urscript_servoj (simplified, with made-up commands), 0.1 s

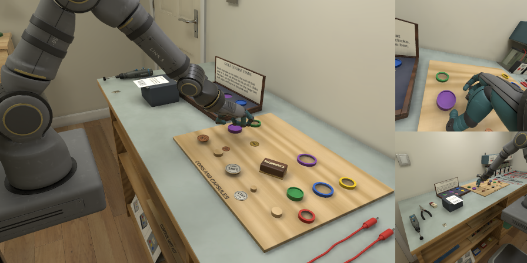R joints -6 27 -8 114 41 -4 5, 572 0 39, 26 33 -91, 79 -62 0, 32, tips 13 9 91, 13 69 92, 5 37 62. Torso joints 528. Base. Camera 145 -636 456, 38 78 -50, 90 -44 0
servoj([-0.0983, 0.4628, -0.1311, 1.9811, 0.7180, -0.0752, 0.0805])
rq_move(155)
set_thumb([0.013, 0.009, 0.091])
set_index([0.013, 0.069, 0.092])
set_middle([0.005, 0.037, 0.062])
set_torso([0.528])
set_base([0.000, 0.000, 0.0000])

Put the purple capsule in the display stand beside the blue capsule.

servoj([-0.1854, 0.5218, -0.1944, 1.9246, 0.7647, -0.0664, 0.0864])
rq_move(158)
set_thumb([0.013, 0.010, 0.091])
set_index([0.012, 0.069, 0.092])
